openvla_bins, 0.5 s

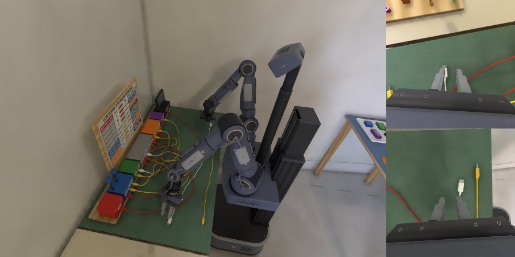R 105 -50 1497, 0 42 91, 100 9 -4, 25. L -124 399 954, -23 93 29, -89 -32 32, 25. Base. Camera 988, 4 -76 -65

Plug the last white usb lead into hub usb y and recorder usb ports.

152 124 157 125 156 152 57 138 140 136 129 108 111 57 128 128 128
